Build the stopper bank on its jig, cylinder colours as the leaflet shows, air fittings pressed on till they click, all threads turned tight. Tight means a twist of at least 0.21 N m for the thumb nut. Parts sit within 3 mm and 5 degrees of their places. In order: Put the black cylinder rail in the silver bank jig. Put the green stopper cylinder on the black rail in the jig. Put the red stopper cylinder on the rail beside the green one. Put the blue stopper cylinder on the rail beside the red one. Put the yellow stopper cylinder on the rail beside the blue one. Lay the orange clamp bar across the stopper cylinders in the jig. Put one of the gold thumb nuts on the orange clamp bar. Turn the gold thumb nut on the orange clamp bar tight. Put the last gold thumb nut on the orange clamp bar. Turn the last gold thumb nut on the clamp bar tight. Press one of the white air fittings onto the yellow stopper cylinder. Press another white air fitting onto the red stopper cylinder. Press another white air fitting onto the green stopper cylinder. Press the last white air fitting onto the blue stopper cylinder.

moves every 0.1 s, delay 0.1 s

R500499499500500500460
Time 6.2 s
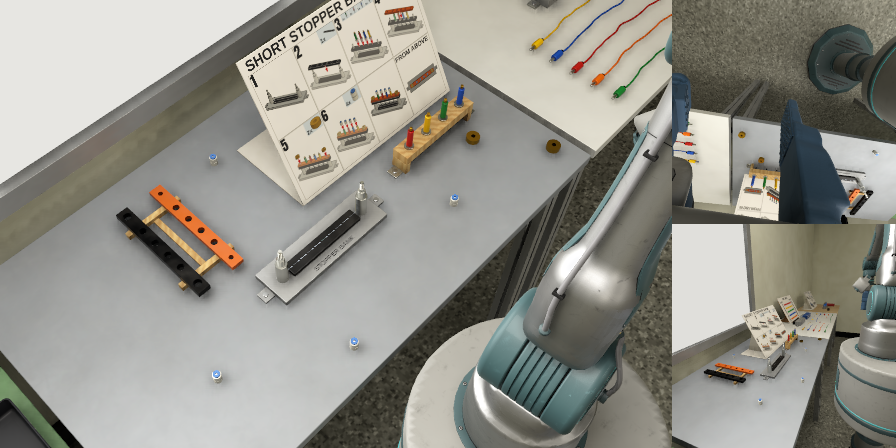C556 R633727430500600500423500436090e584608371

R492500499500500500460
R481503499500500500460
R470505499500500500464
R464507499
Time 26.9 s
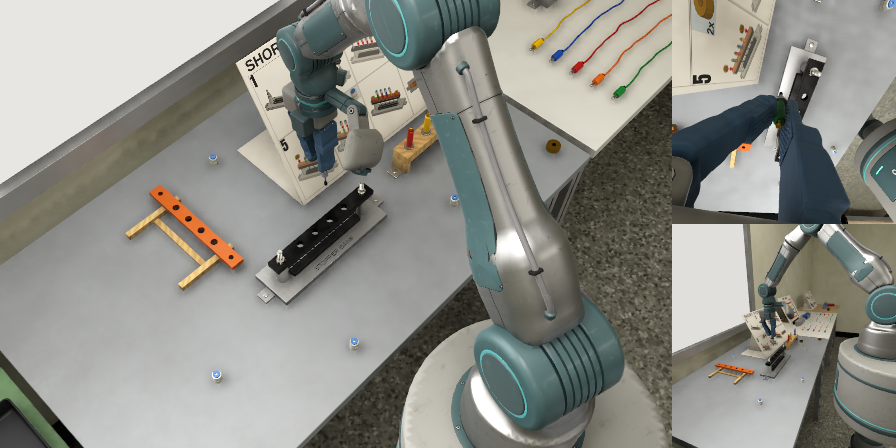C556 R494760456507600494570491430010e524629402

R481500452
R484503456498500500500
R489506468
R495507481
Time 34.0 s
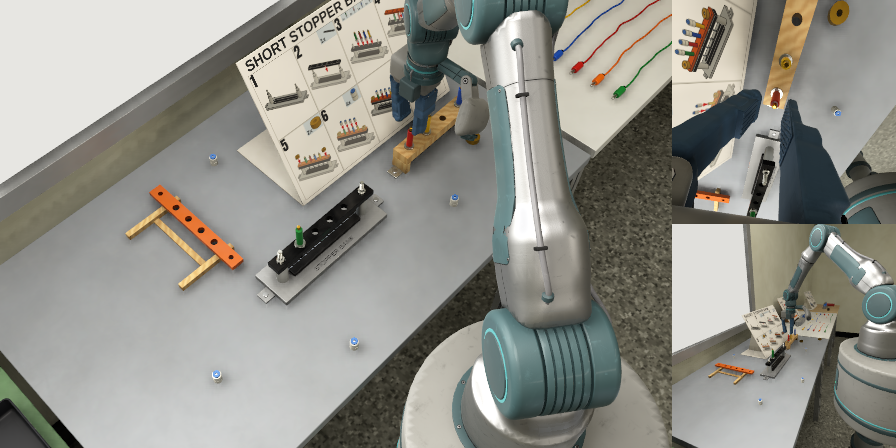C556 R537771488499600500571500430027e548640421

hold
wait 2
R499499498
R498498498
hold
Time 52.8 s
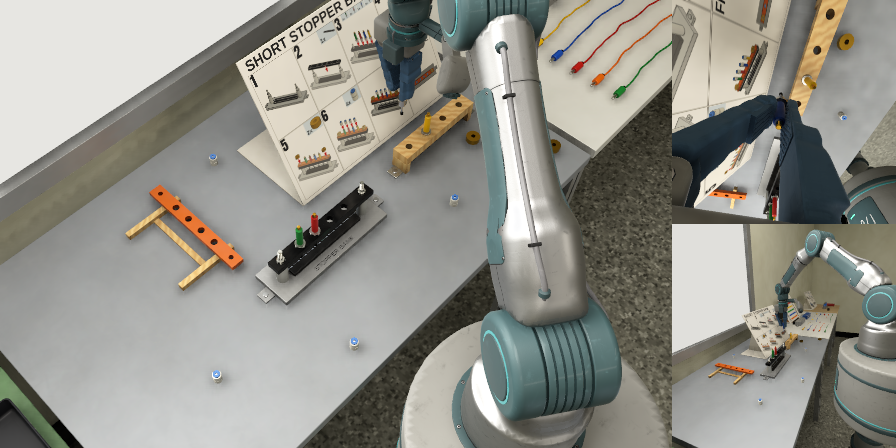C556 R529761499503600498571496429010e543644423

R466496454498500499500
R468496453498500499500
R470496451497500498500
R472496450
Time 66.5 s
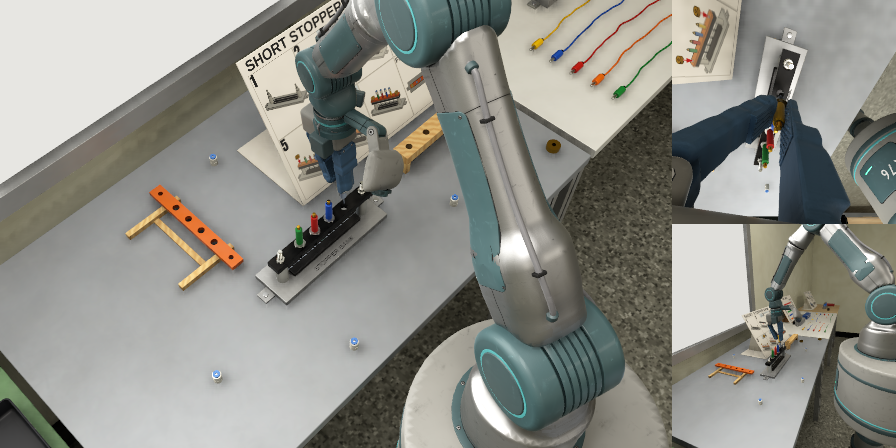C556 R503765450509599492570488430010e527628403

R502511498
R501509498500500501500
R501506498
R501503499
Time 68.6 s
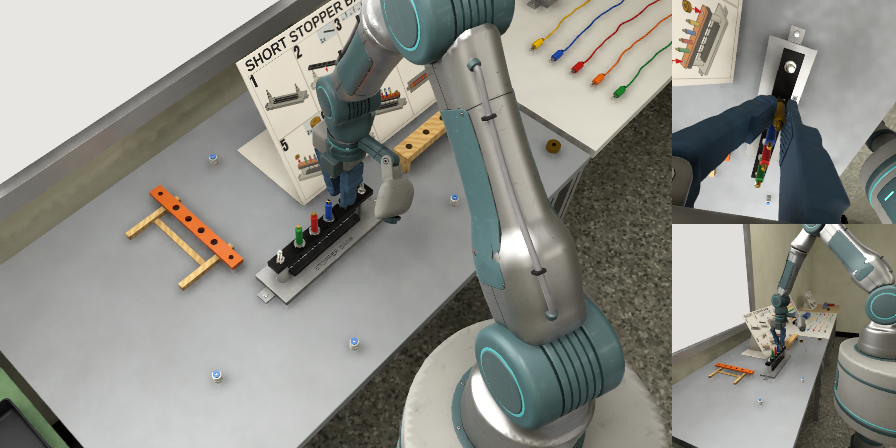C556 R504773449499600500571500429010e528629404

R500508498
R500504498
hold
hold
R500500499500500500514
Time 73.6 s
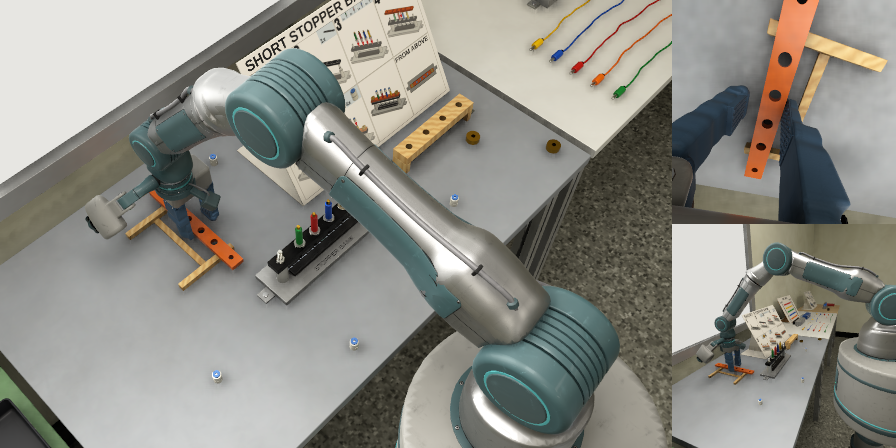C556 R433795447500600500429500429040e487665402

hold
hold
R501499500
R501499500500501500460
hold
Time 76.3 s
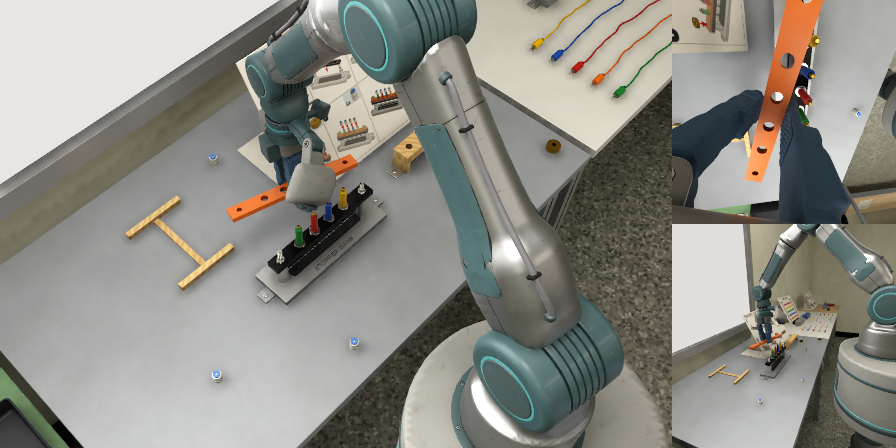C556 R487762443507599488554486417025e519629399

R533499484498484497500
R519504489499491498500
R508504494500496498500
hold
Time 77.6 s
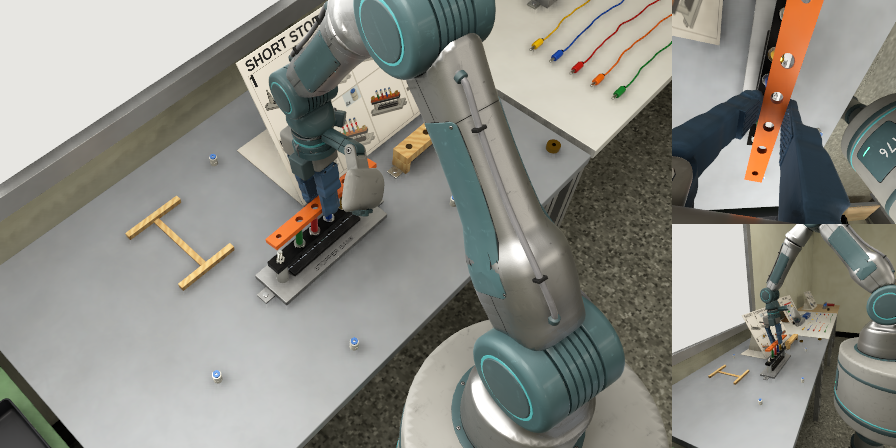C556 R497764438513598487570482431025e522627398

R500508500
R500505499
R500502499
R501500499
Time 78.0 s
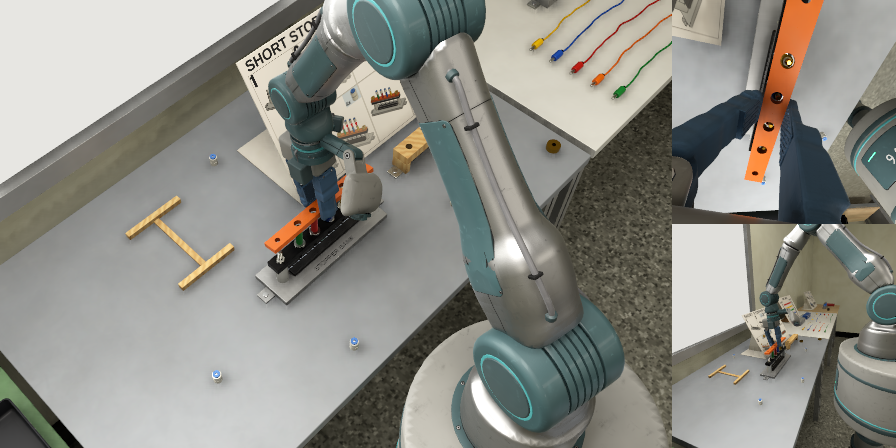C556 R496768439512598487571482432025e520629400

R502500498
hold
R501499498
R502499498
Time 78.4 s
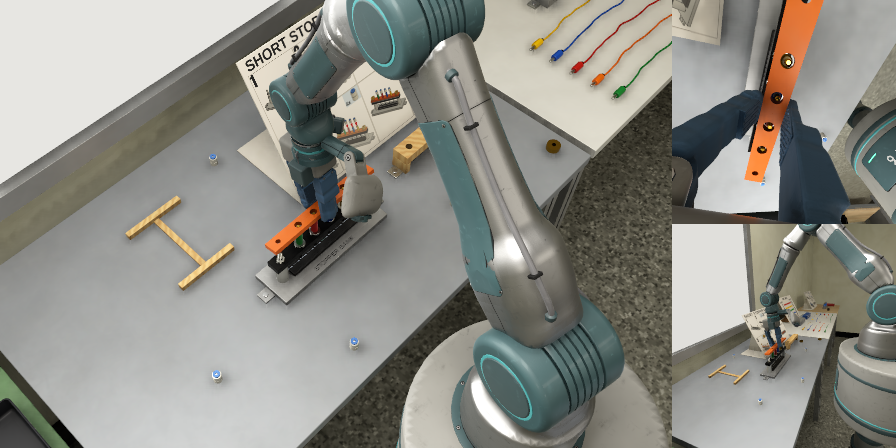C556 R497769439512598488571483432025e520629400

R502500498
R501501498503500503500
R500502499505500505500
R500501500508500508500
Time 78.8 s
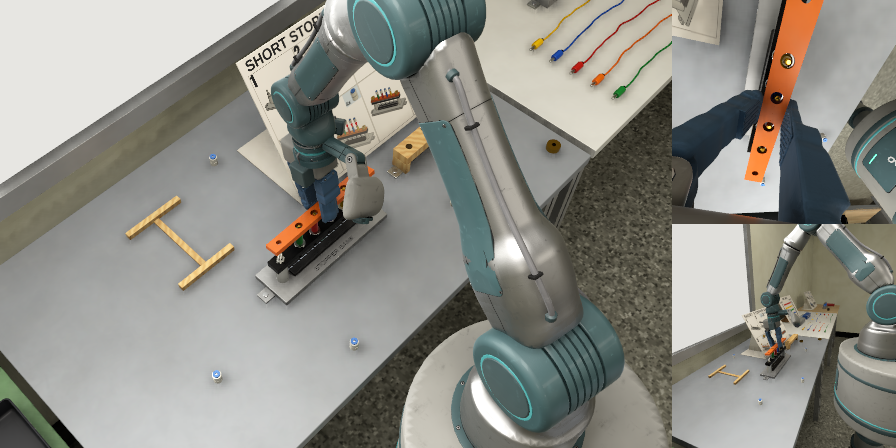C556 R497769438511599489571485431025e521629400

R499502500508500509500
R500501500506500506500
R500499500
hold
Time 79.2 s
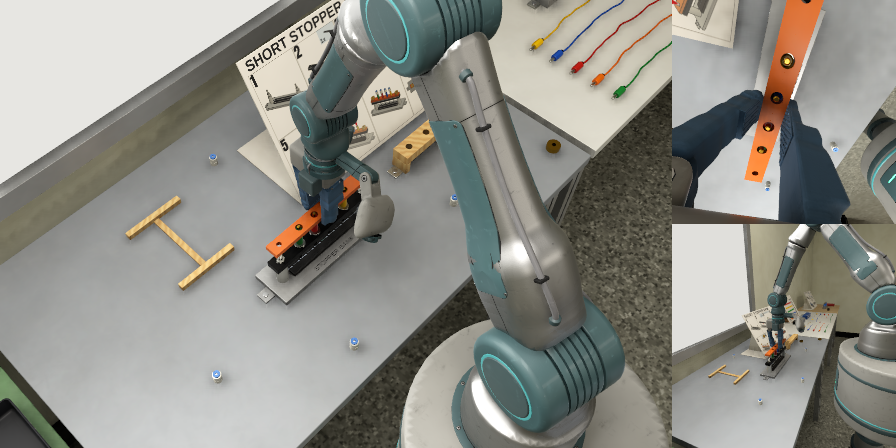C556 R497770439500600500572500431025e524625397

hold
hold
hold
R500499498
hold
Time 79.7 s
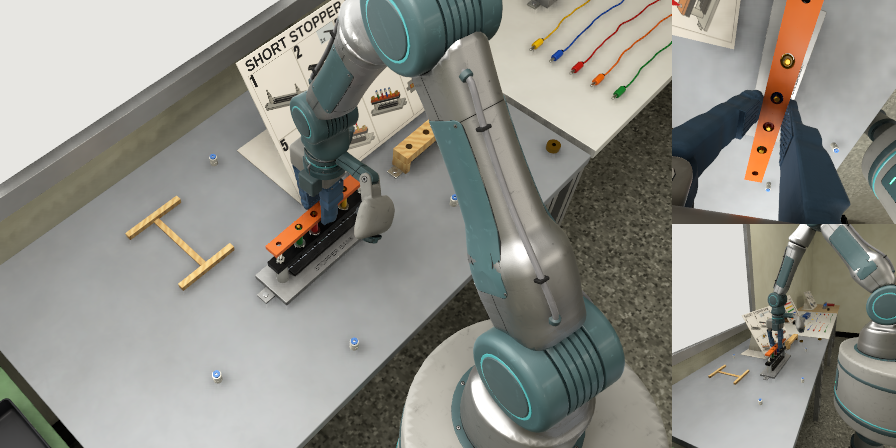C556 R496770439500600500572500431025e524625397

hold
hold
R501502499
R501505499
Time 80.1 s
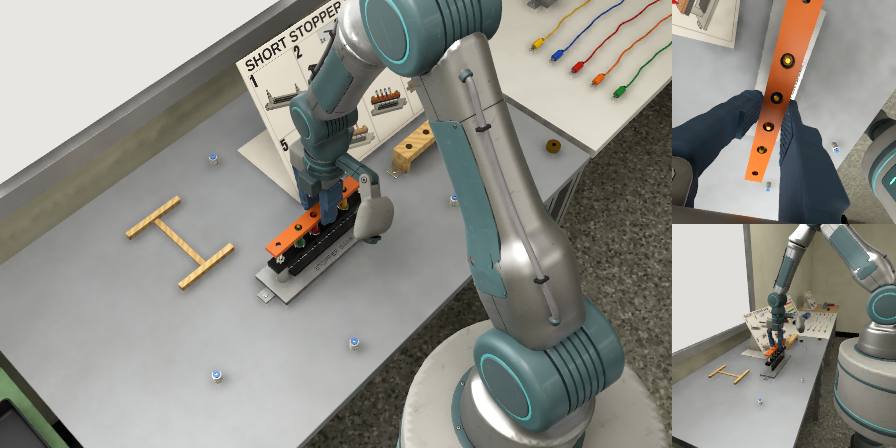C556 R496770438500600500572500431025e524625397

R501506499500501500500
R501505499
R501504499
R501502499
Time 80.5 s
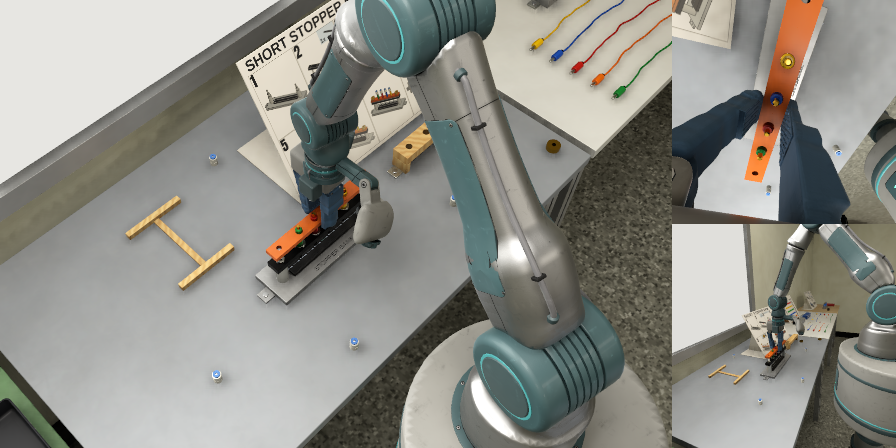C556 R497773438500600500571499430025e523627399

R501502499
R500502499
hold
hold
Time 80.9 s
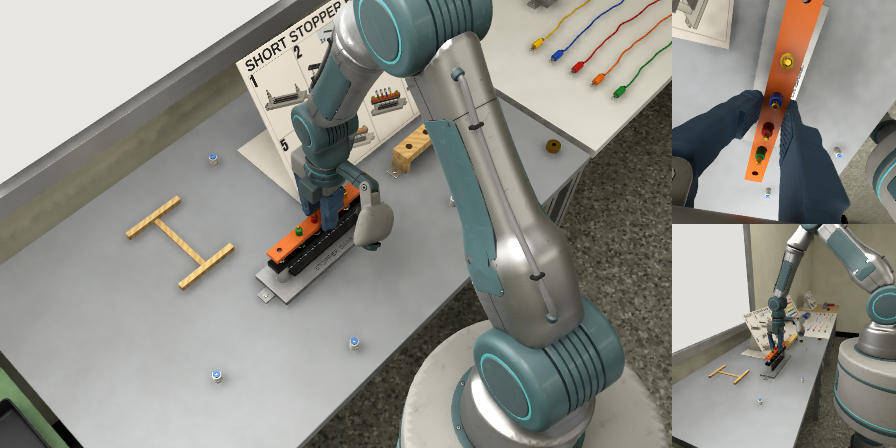C556 R497775438500600500571500430025e522628400

hold
R501501499
R501505499
R500507499
R500507499
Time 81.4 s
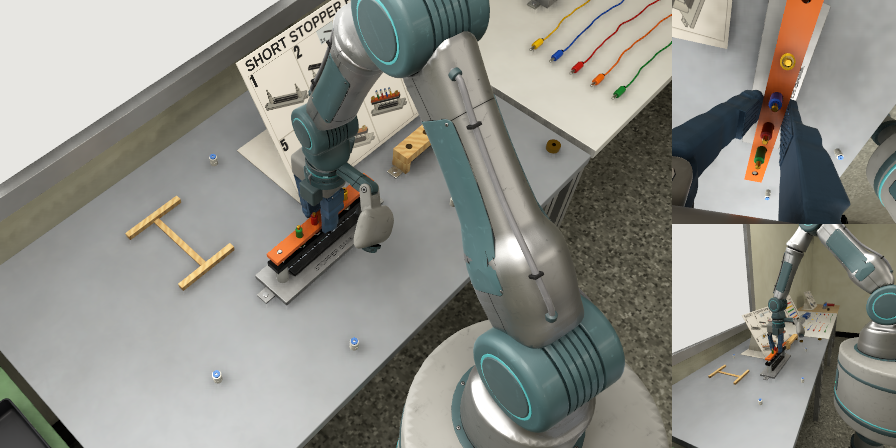C556 R497777438500600500571499430025e522629400

R501507499
R501506499
hold
hold
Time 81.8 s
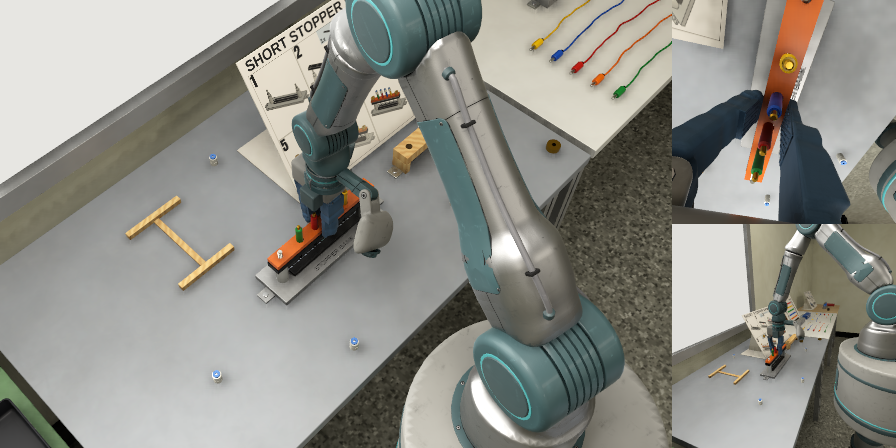C556 R497780439500600500571500430025e520631402

R500499498500500501513
hold
R500500499500500500500
hold
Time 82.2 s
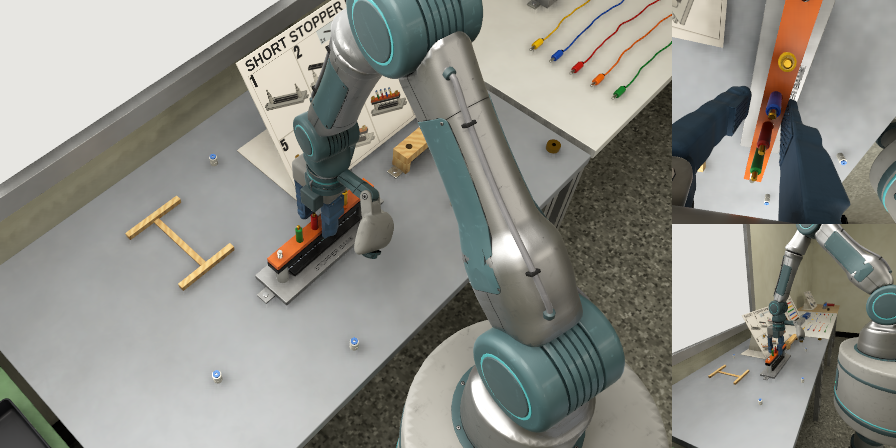C556 R497780438500600500572500430038e520631402

hold
R501498499
hold
hold
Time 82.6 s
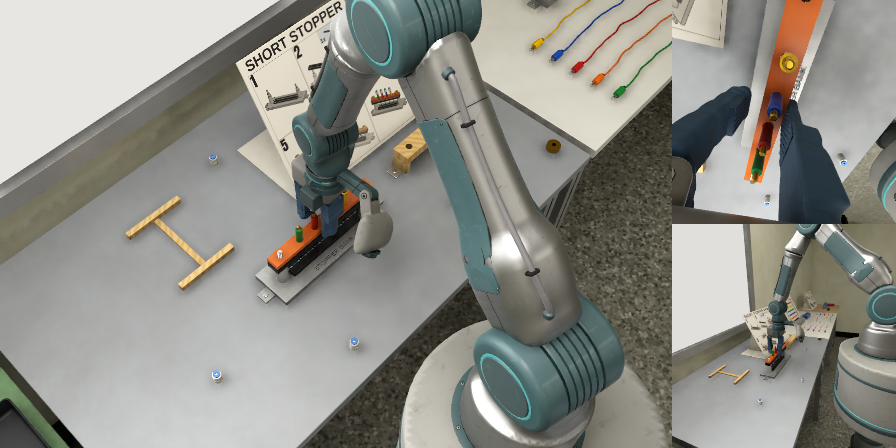C556 R497780438500600500572500430038e520631403

hold
R501494498
R502487498
R501477498
R502469500500501500504
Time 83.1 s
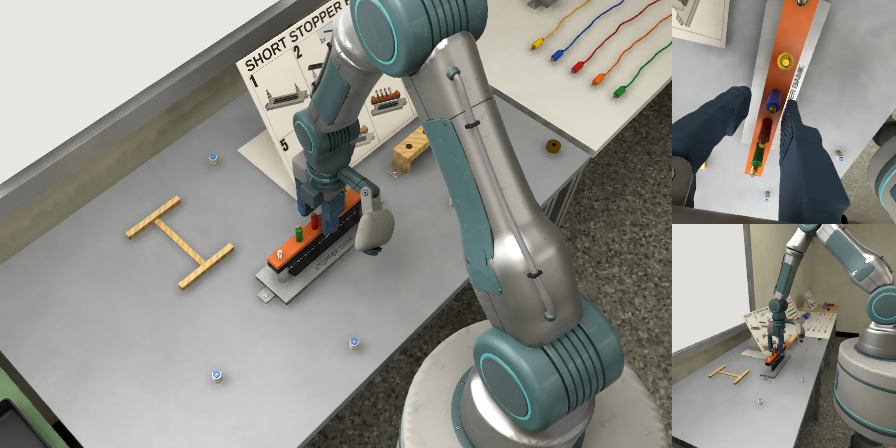C556 R497776438500600500572500430038e521629401

R506463505500504500500
R514463512500508500500
R525479523500513500500
R534497531500518500500
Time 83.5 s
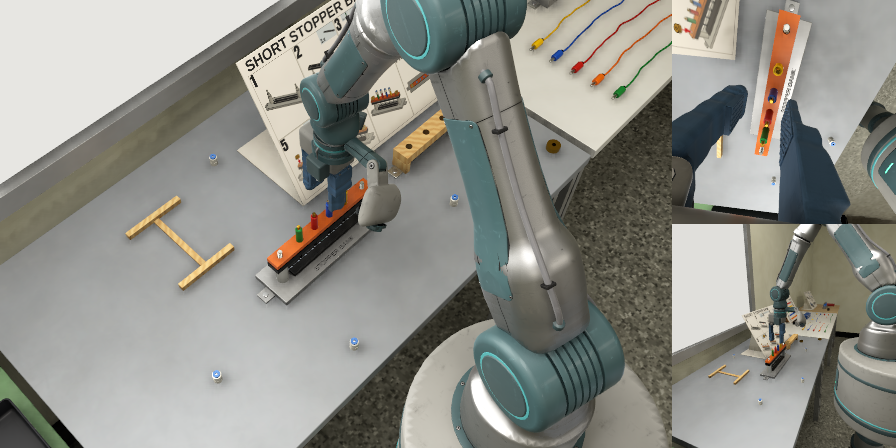C556 R501762442499600500565500424042e528621394

R538510535500521500500
R539512535500524500500
R540512534500525499500
R539512533501526499500
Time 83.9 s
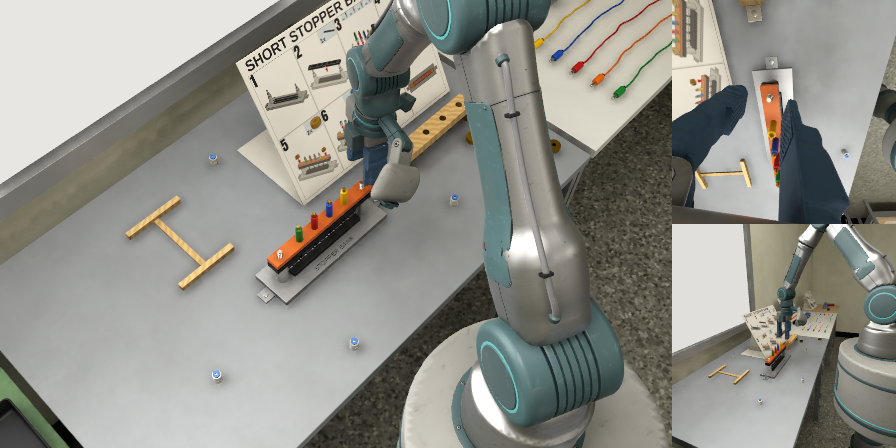C556 R517766456499600499538500407042e536625403

R538512533501527499500
R538512534501528500500
R539512535501528500500
R539512534501528499500
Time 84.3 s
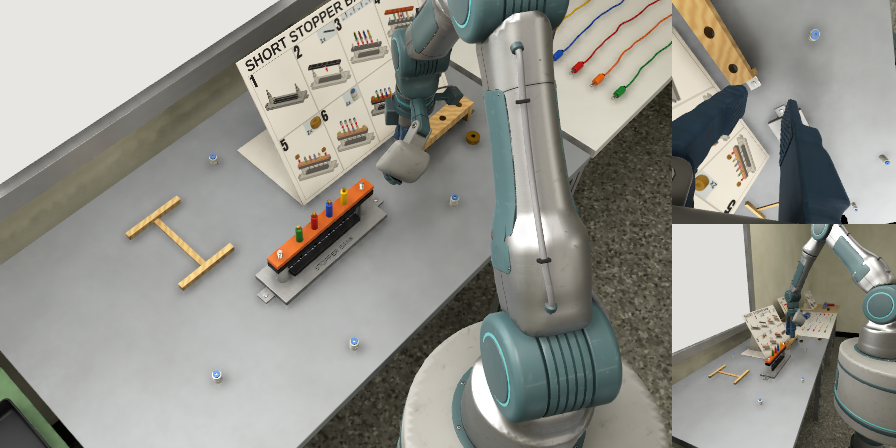C556 R534771471499600499498499400042e545631413

R538512533501527499500
R537512533501526499500
R538512533501524499500
R537512533501522499500
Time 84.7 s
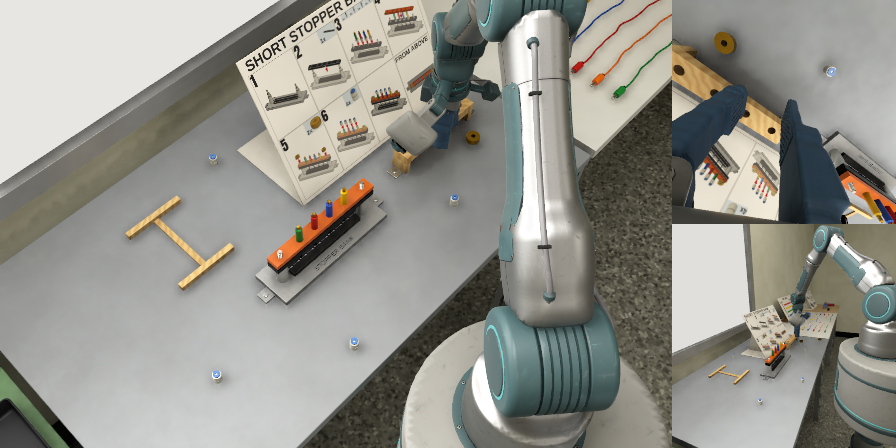C556 R550777486499600499459499409042e554641422

R535514530501519500500
R530515526501516500500
R520514518501511499500
R510511509501506499500
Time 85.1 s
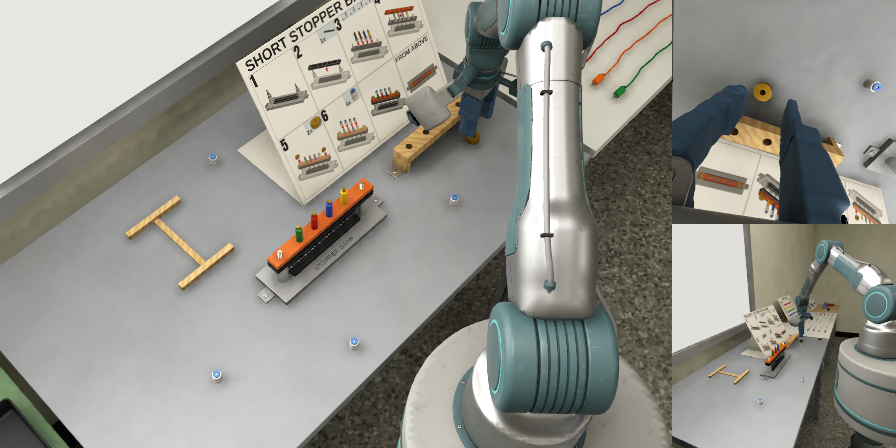C556 R564783499499600499436499423042e562652430

R503506502
hold
R500498498501500500500
hold
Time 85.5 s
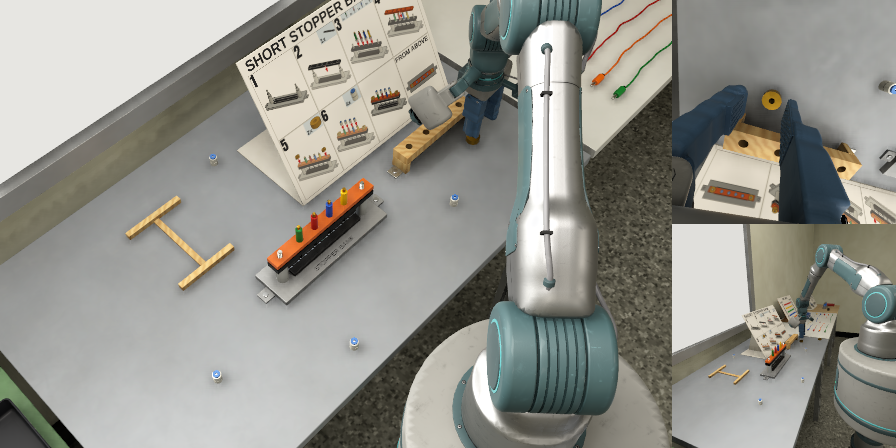C556 R566786500500600500434500425042e564656432

R499499499
R499505500
R498510501
R499516500
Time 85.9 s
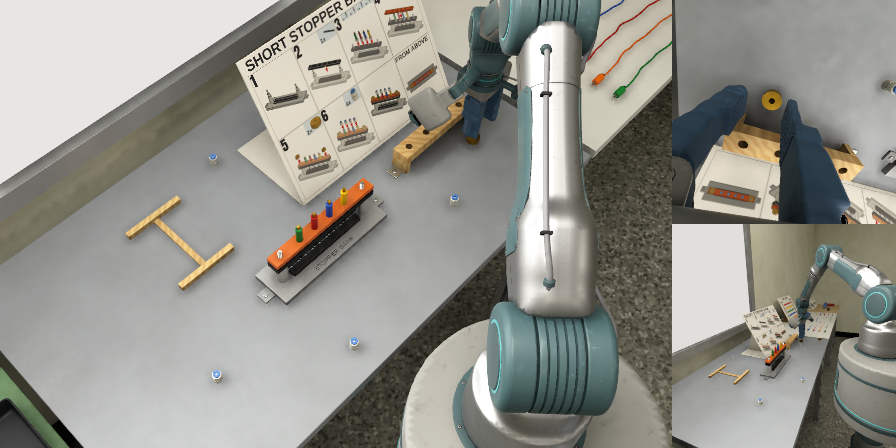C556 R566788500500600500434500425042e564656432

R499518499
R500517499
R500511499
R501507499
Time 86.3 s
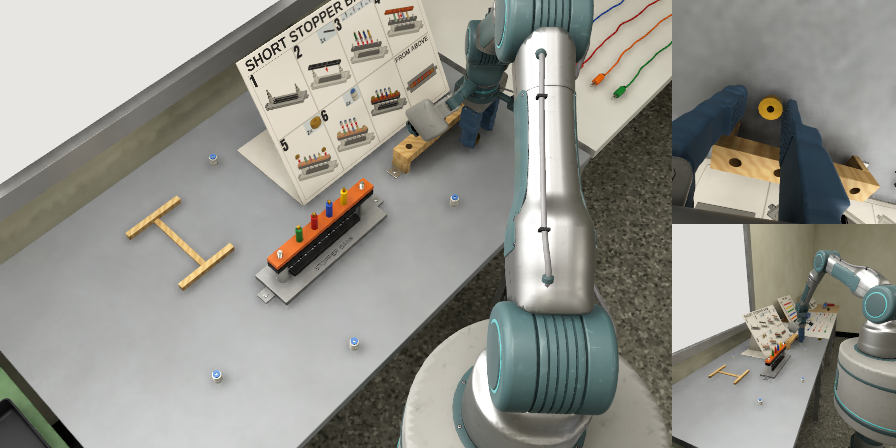C556 R565795501500600500434500425042e563662435

R501503500
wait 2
R500498499500500500460
R500498499500500500460
R500499499501500500460
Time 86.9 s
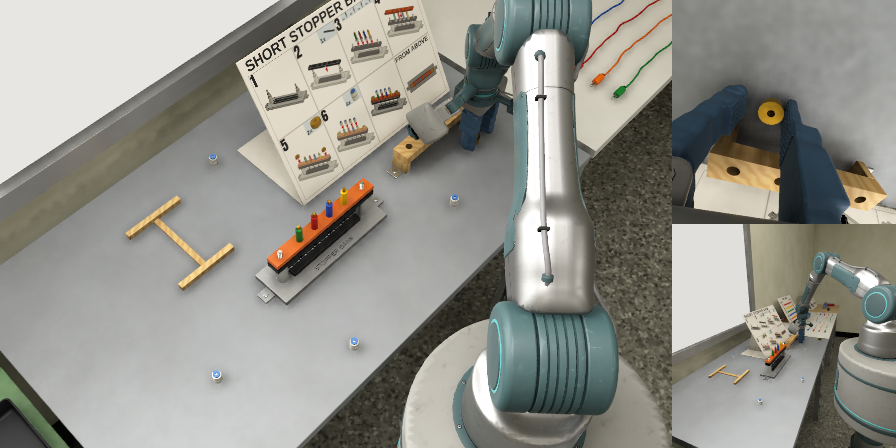C556 R566797501500600500434500425042e564664436

hold
R500498499500500500472
hold
hold
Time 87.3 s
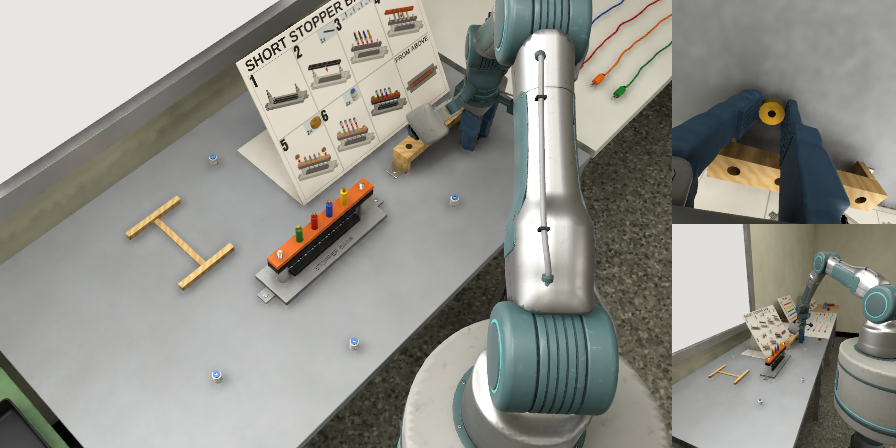C556 R566797501500600500434500425026e564664436

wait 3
R499498498
hold
hold
R500498499
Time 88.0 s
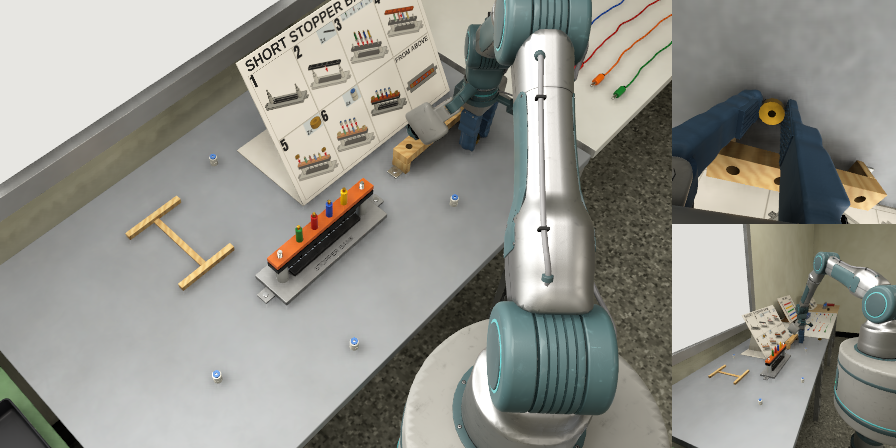C556 R566797501500600500434500425026e564664436

hold
R500497499
R500492498
R500486495500498500500
R497481485500493500500
R493479474500487500500
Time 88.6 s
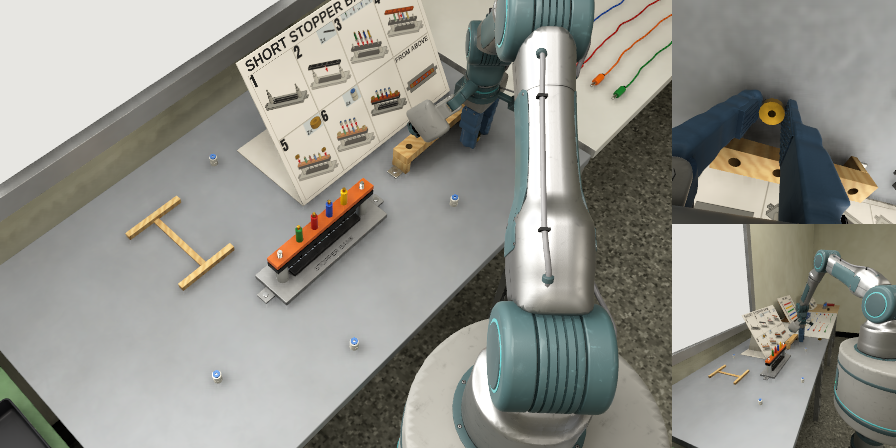C556 R565793500499600500436500424026e564661435

R487480461500480500500
R483482452500475500500
R480485448499471500500
R479488448499468500500
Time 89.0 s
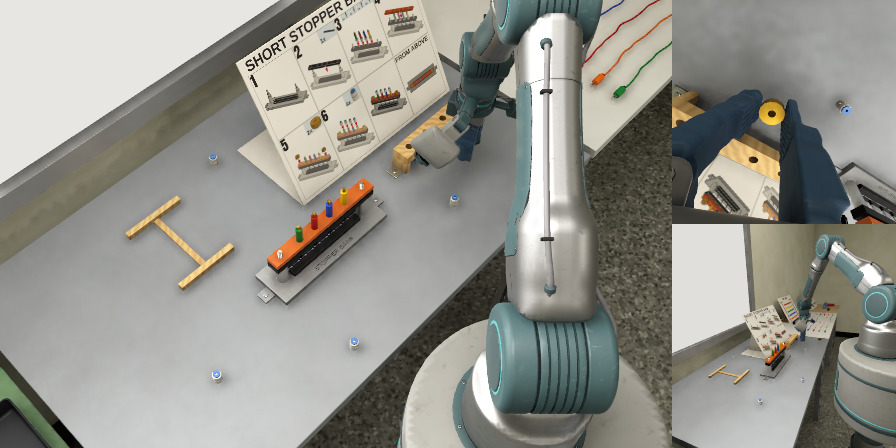C556 R560786483500600502463501407026e561647427

R477490448499466500500
R475489448499464500500
R472488450499463499500
R469488452499462499500
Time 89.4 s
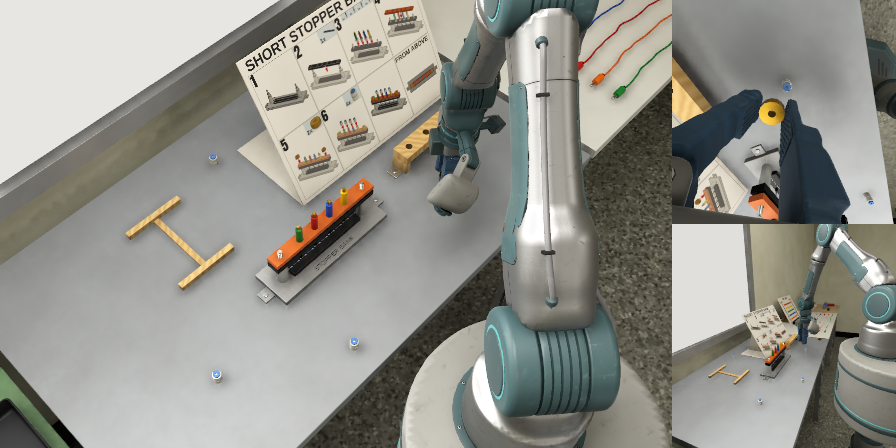C556 R549782462500600501514501401026e554635418

R466488454499461500500
R465488455498461500500
R462488457499461500500
R460487460499461500500
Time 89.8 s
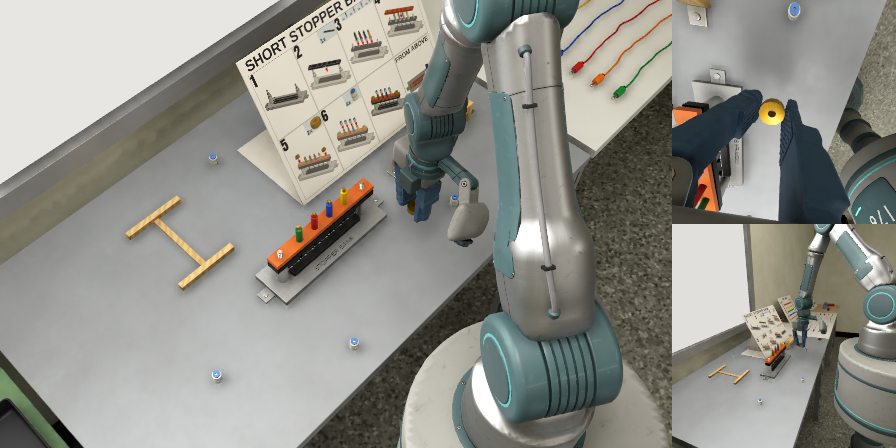C556 R535777443501600500566500425026e545627408

R457486463499461500500
R455486466499462500500
R452487470499464500500
R450487475499465501500
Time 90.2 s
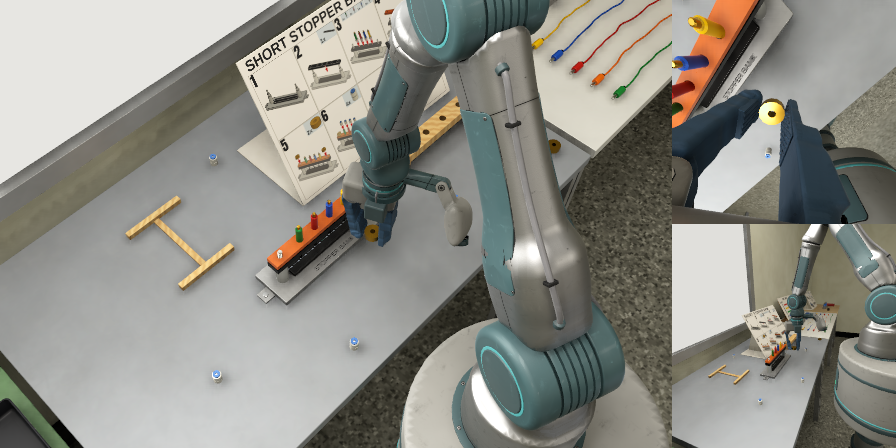C556 R516772428501600500596499472026e534621397

R447486482500467501500
R446487487500470501500
R447490492499474501500
R451493496499478501500
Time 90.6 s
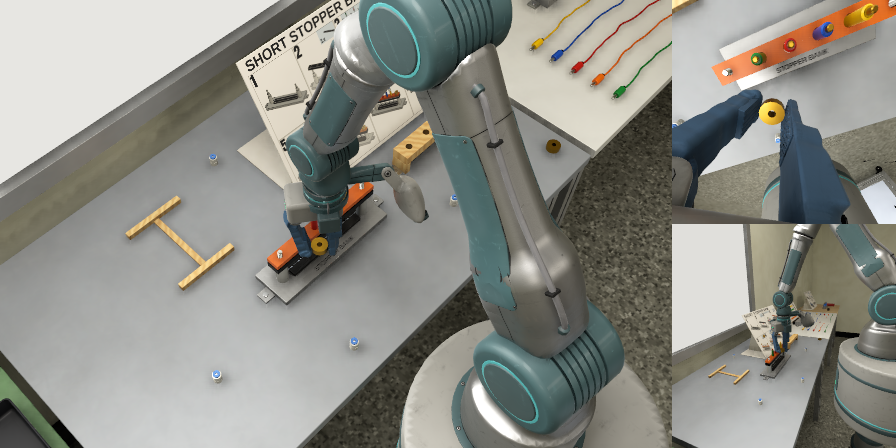C556 R494767421501600501598498519026e523619387

R464499500500484501500
R479504502500491501500
R492504502500496501500
R498501501
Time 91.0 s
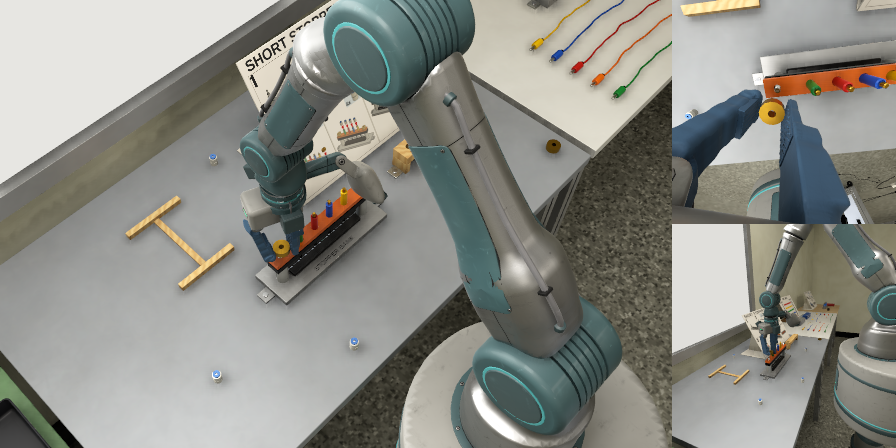C556 R481768421501600500592499539026e516622386

hold
hold
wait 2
R501499500
R502499501
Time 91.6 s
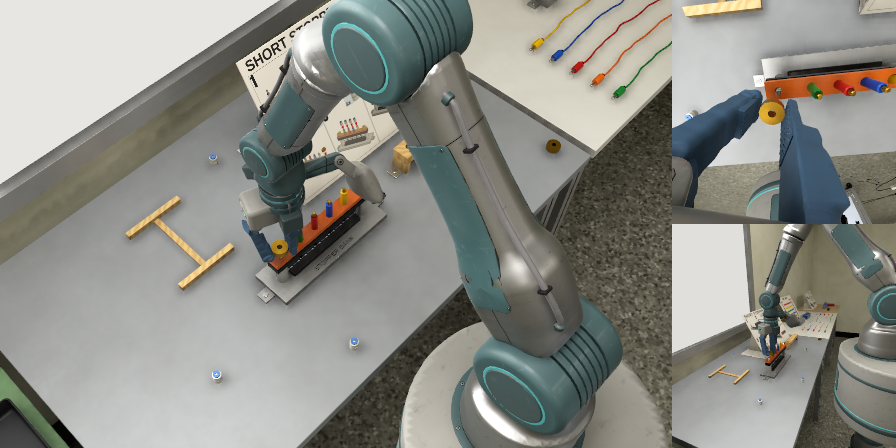C556 R481768421501600501592499539026e515623386

hold
hold
R500499499
hold
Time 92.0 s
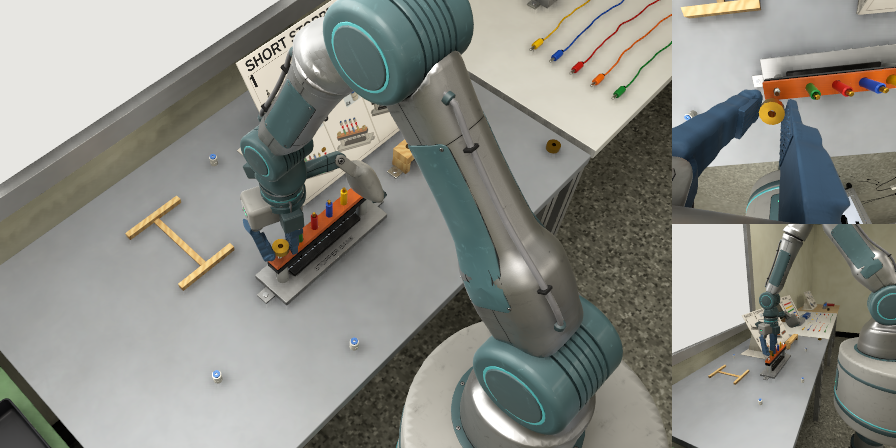C556 R481768422501600501592499539026e515623386

R500500502
R499502505
R499505506
R499507506
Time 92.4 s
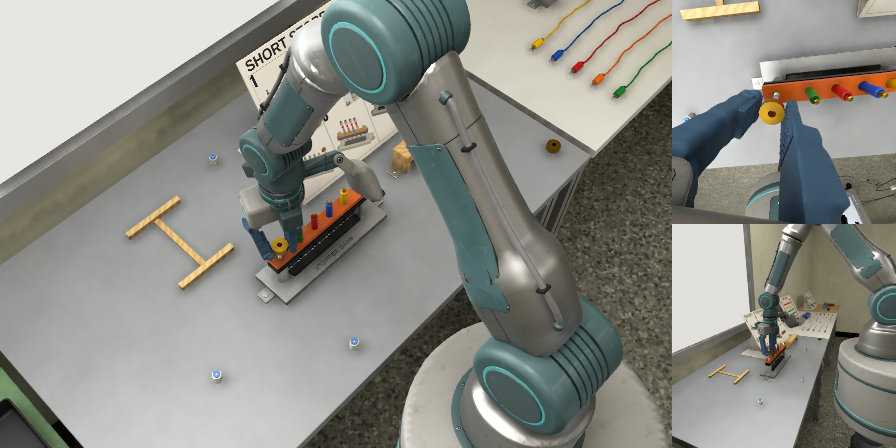C556 R480769423501600501592499539026e515623387

R500506504
R500505501
R501504499
R501503499
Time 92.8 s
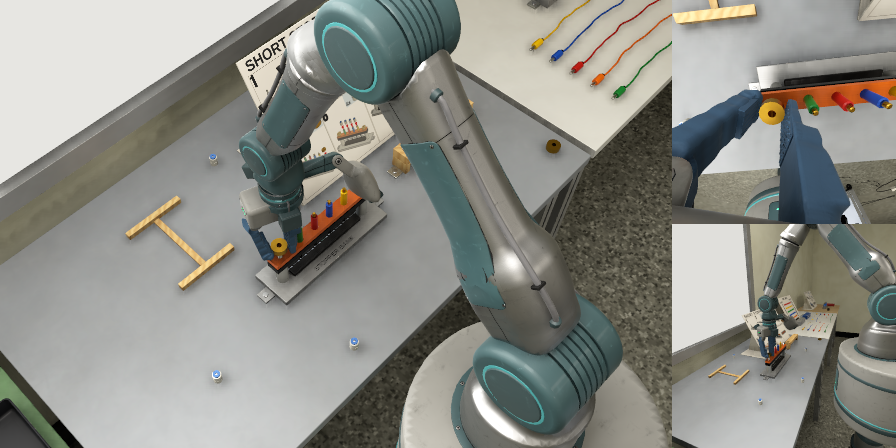C556 R480772424501600501592499539026e513626390

R500502500
R500501500
R501500499
hold
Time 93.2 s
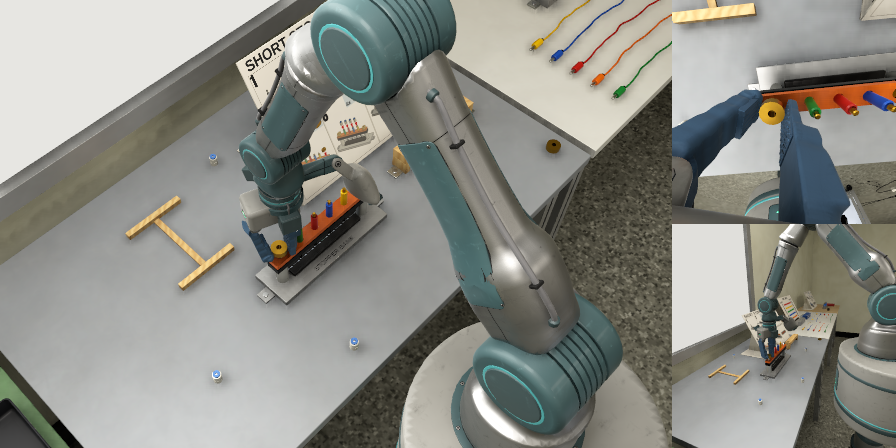C556 R480773424501600501592499539026e512627390

hold
hold
R500501500
R500502499
R501503499
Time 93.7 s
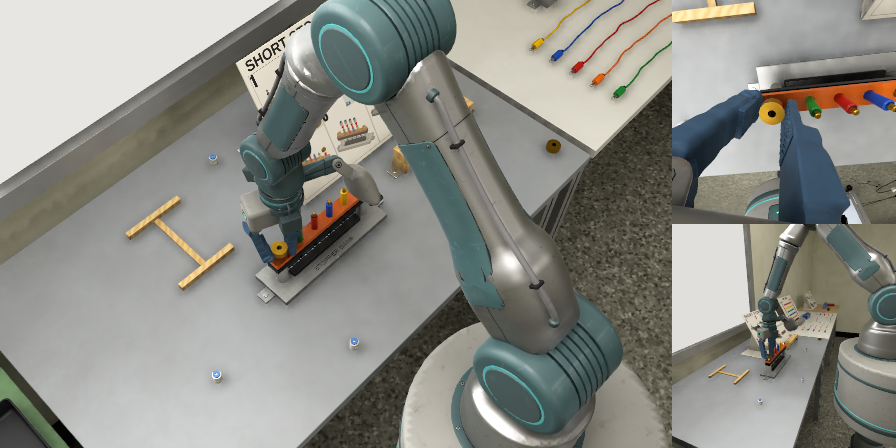C556 R480774424501600501592499539026e512627390

R501502499
hold
R501500499500500500500
hold
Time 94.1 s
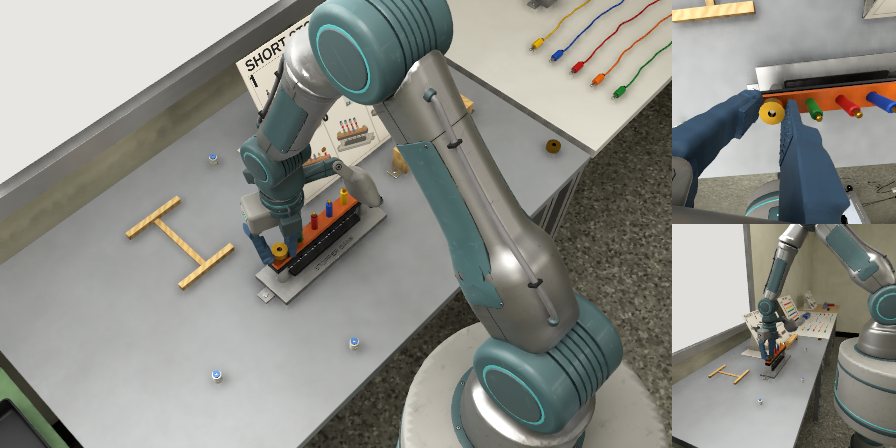C556 R480775424500600501592499539026e512628391

hold
R501500497500515501500
R501499495500531501500
R500499494499545501500
R499499493499554501500
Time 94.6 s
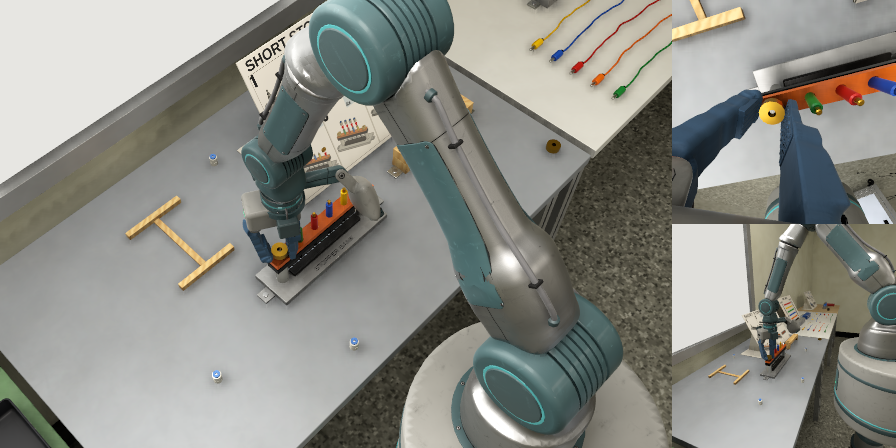C556 R480775424500600501598500518026e512627391

R498499492499559501500
R497499493500559502500
R496499493500559502500
R495499494500559502500
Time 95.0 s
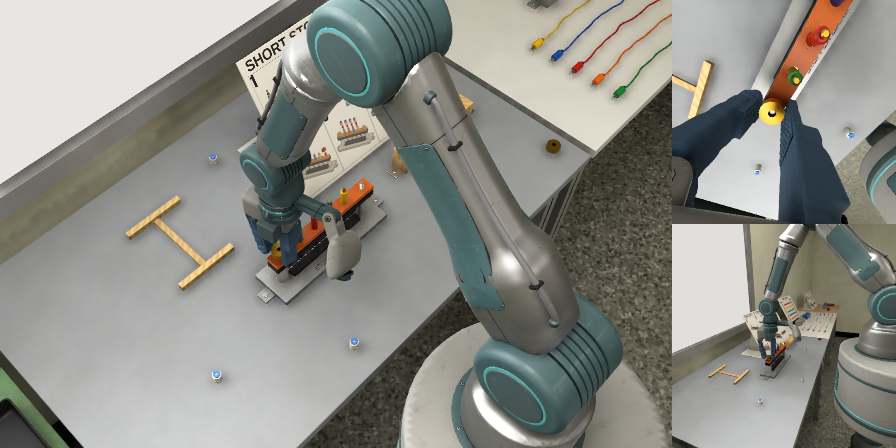C556 R480775421500600501580500439026e511627389

R494499496499559501500
R494499497499558502500
R494499498500558502500
R494499499500559501500
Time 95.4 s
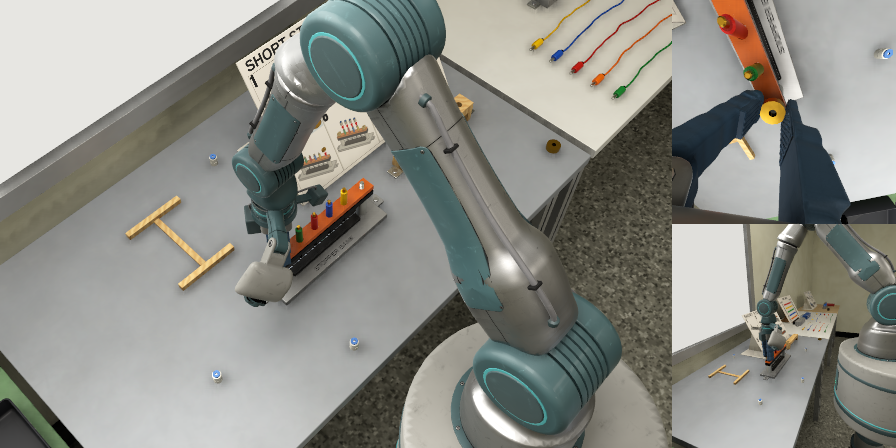C556 R477775420500600500504500400025e510627389

R494499500500559501500
R495499501500559501500
R496499503500559501500
R497499503500559501500
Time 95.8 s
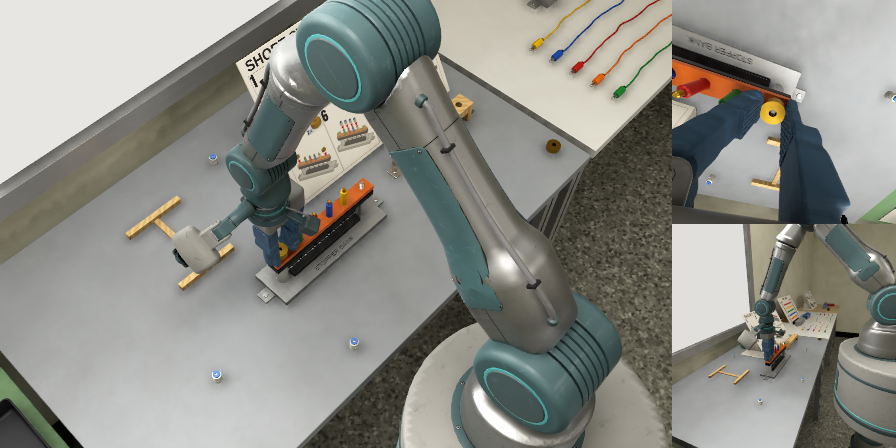C556 R475775421500600500426500433025e509628389

R498499504500559501500
R499499504500559501500
R500499504500559500500
R502499504500559500500
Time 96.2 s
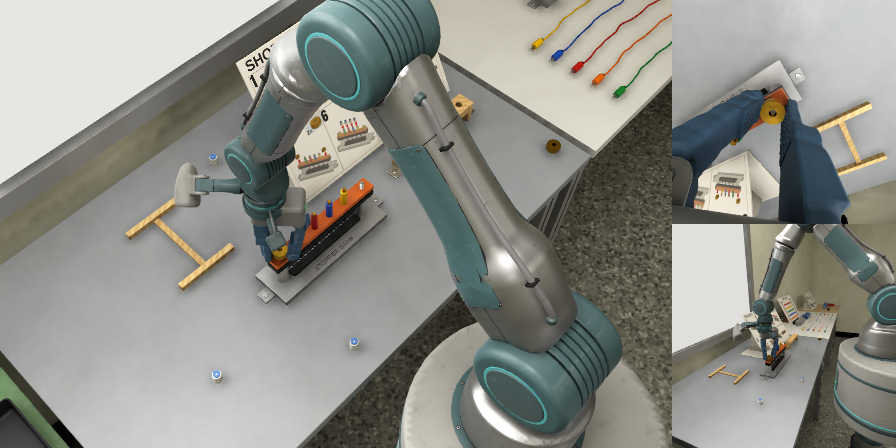C556 R474775423499600499401500514025e509629390

R503499504501559500500
R504499503500559500500
R505499502500559500500
R505499501500558500500
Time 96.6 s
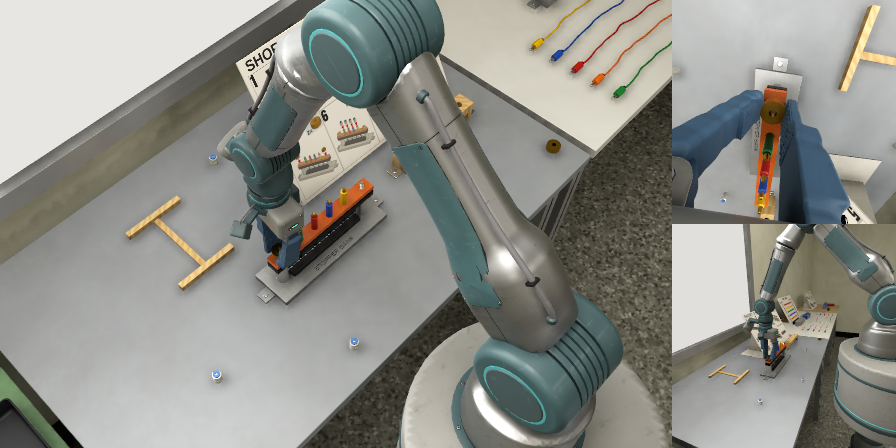C556 R475775426499600499448500585025e510629392

R505499500500551500500
R504499499500541500500
R502499499500529500500
R501499499499519500500
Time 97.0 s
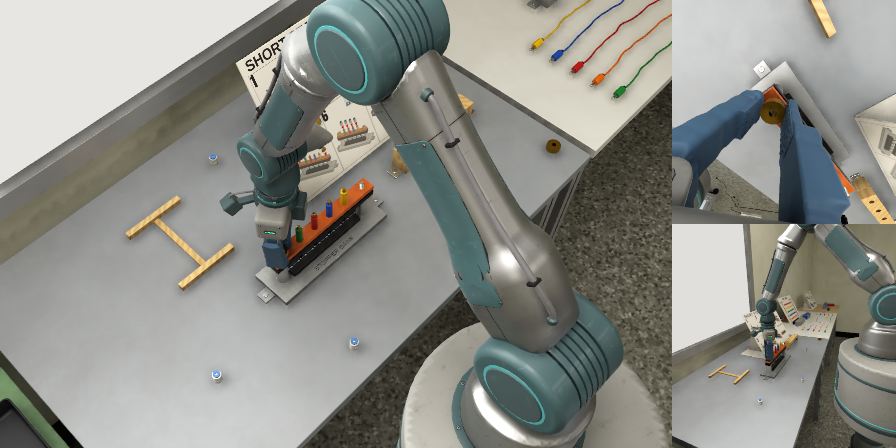C556 R478775426499600500520500598025e511629392

R500499499499510500500
hold
R499499499500500500500
hold
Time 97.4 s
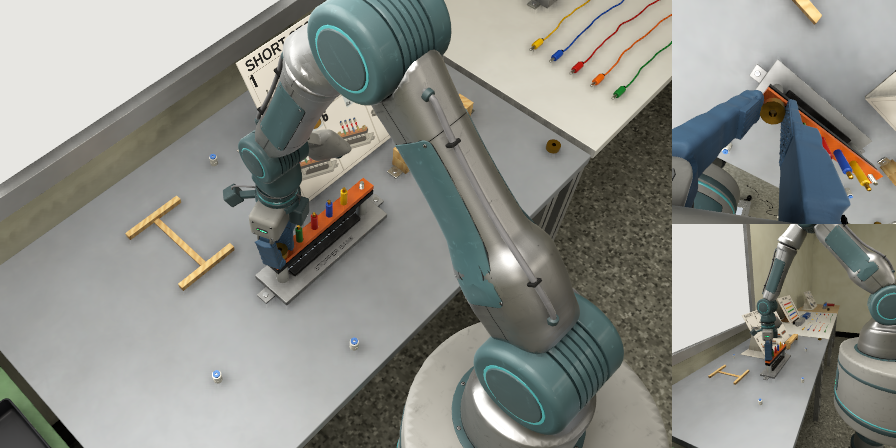C556 R478775426499600500538500593025e511629392

hold
R499499499500500500510
R499499499500500500507
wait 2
R500499499500497500500
